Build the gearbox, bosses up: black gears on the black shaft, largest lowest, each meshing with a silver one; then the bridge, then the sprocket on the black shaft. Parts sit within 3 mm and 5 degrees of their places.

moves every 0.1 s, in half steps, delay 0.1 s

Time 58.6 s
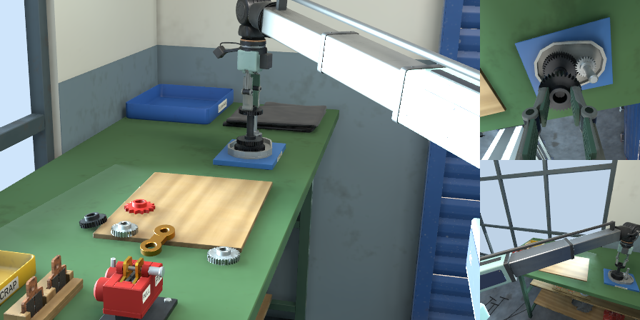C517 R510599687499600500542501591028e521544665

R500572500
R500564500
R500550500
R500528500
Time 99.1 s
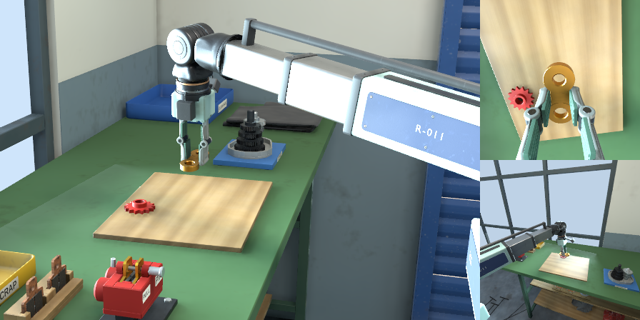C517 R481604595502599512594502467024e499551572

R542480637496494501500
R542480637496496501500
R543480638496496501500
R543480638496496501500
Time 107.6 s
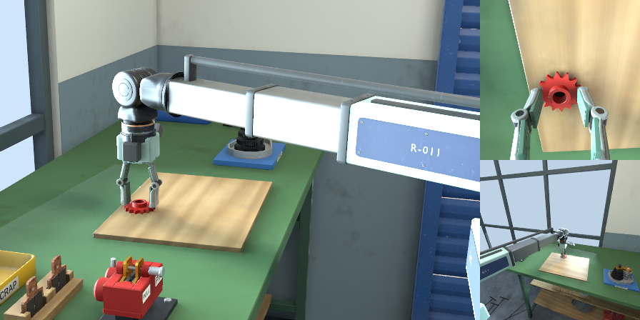C517 R453626588500600500597500478046e473570573

hold
hold
R500496500
R500478500
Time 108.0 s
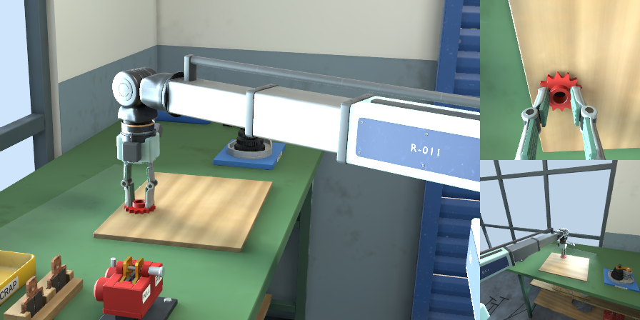C517 R453626588500600500597500478028e473570573

R502452506
R511424521
R524406544
R541410572
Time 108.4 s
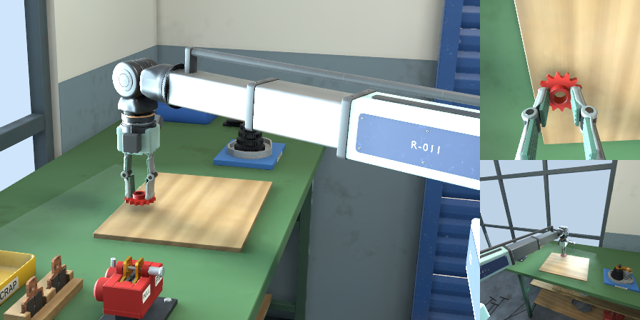C517 R453620589500600501597500478028e473564574

R555422594
R563440608
R566454616
R567464620
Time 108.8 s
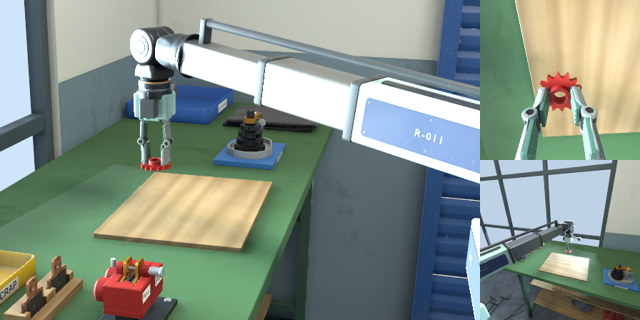C517 R461607602500600500597500478028e480552586

R568470621
R570474623500500500500
R570474623
R570474623
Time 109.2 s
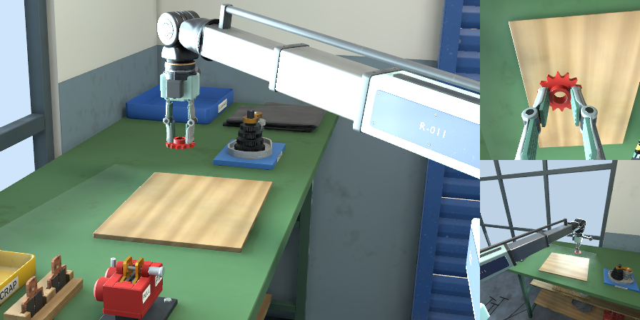C517 R472601622500600500597500478028e489547604

R571474622
R571476622
R571478622
R570480623
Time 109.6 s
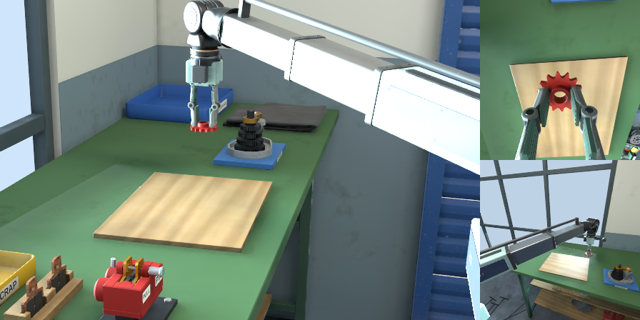C517 R484597643500600500597500478028e499544623

R570482623
R570486623
R570490623
R570494620
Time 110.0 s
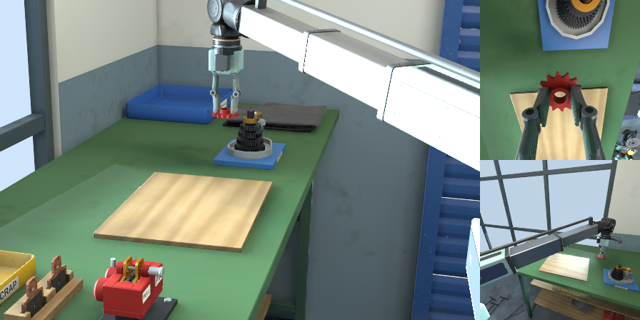C517 R496594663500600500597500478028e509541642

R565498614
R554500592
R539502571
R523502540
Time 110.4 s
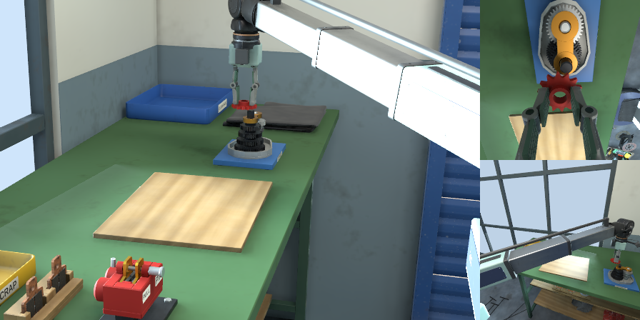C517 R506594682500600500597500478028e518540660

R512500519
hold
hold
hold
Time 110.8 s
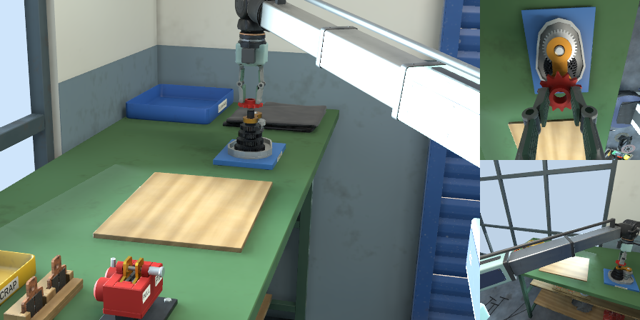C517 R510594688500600500597500478028e520541665

hold
R499506498
R499512498
R499520498
R500520500
R502522499
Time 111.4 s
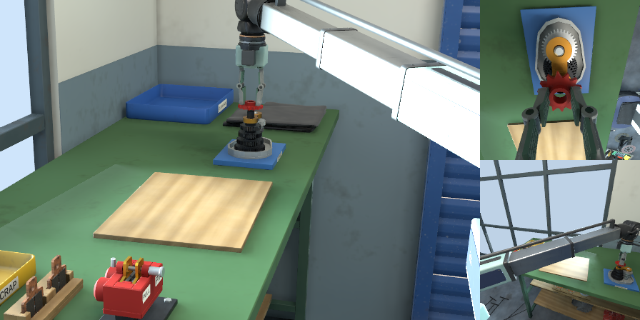C517 R509596687500600500597500478028e520542665

R502524499
R500526500
R500524500
R500516500
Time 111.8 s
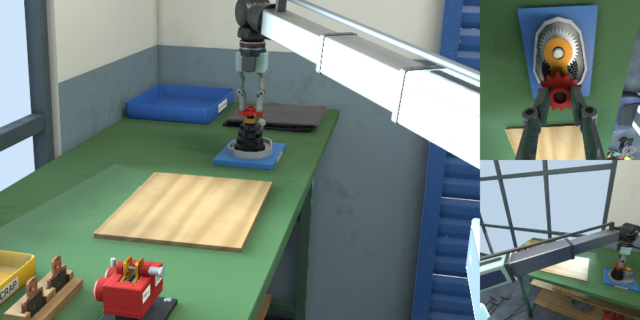C517 R510600687500600500597500478028e520546665

hold
hold
hold
R500502500500500500516
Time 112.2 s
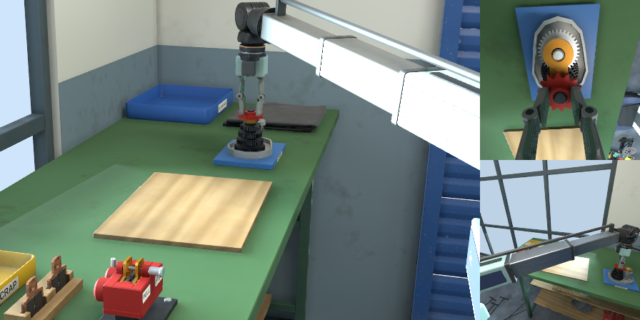C517 R510601687500600500597500478028e520547665

hold
hold
hold
R500488500
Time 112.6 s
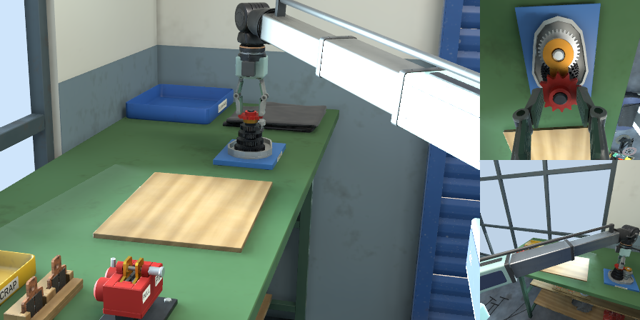C517 R510602687500600500597500478044e520548665

R500468500
R499438496500500500526
R497410487
R490400465
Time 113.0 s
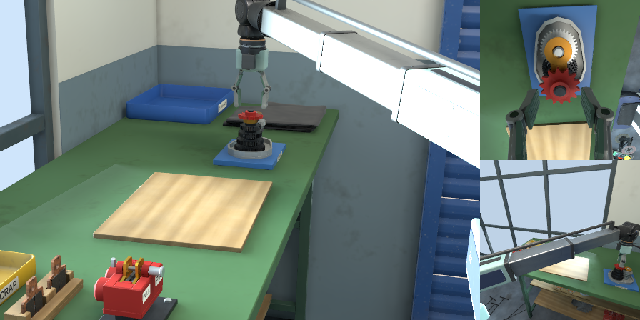C517 R510596687500600500597500478066e520544665

R486402435
R479418410
R477434394
R477452401
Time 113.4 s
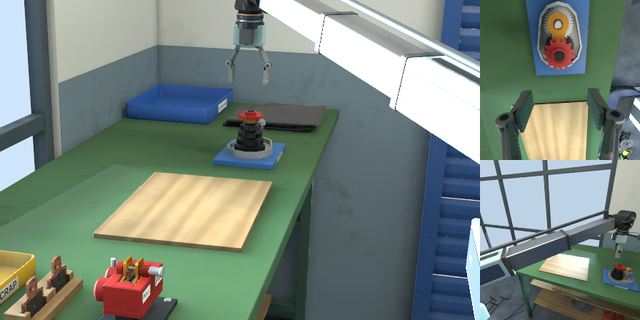C517 R507580676500600500597500478070e519530657

R482466421
R487480447
hold
hold
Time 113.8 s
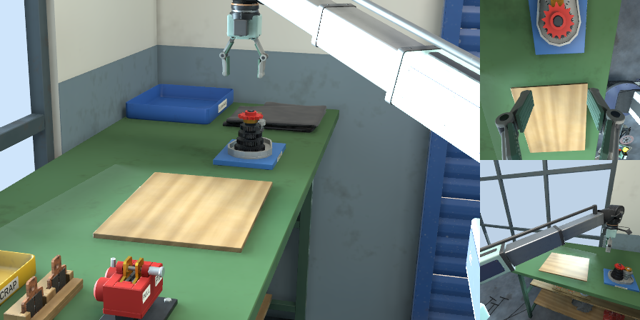C517 R504574664500600501597500478070e516524643

hold
hold
hold
R500500500
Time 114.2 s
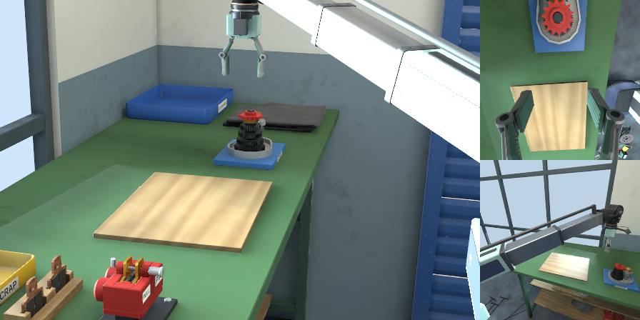C517 R504574663500600500597500478070e516523642

hold
hold
hold
hold
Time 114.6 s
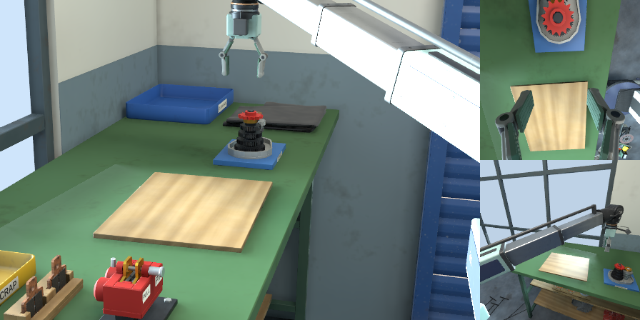C517 R504574663500600500597500478070e516523642

done
